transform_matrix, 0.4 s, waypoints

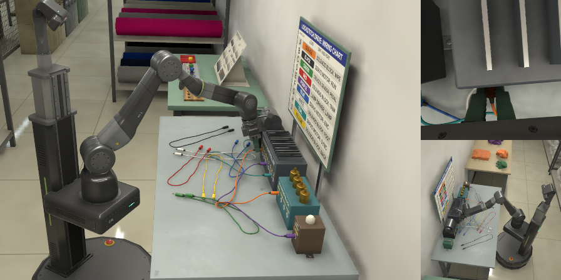R 536 474 53, 25 15 -96, 53 -84 0, 11. Base. Camera 1137 -1179 921, -40 81 -43, 88 47 5
matrix: 0.807 0.535 0.251 0.536 0.512 -0.845 0.155 0.474 0.295 0.003 -0.956 0.053; gripper: 0.011
base: 0.000 0.000 0.000

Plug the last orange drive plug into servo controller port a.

matrix: 0.808 0.535 0.246 0.537 0.512 -0.845 0.156 0.475 0.291 0.001 -0.957 0.053; gripper: 0.021
